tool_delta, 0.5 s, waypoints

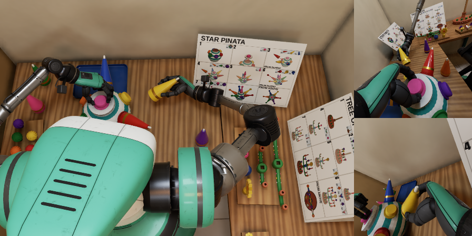R -64 1175 616, -96 14 -23, -19 25 95, 38, tips 15 18 124, 24 70 125, 6 72 125, -10 43 56, -22 42 51. L -293 1103 532, 10 95 -30, -96 1 -28, 42, tips 16 -19 124, 24 -73 125, 7 -78 125, -10 -43 56, -22 -42 51. Base. Camera 1312, 0 92 38, 100 0 0

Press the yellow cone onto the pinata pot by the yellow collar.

R512517546519513514485t501519496i498490497m499491497r500500500l501499501 L499501505499501499485t507474494i498513497m499516496r500500500l501501501
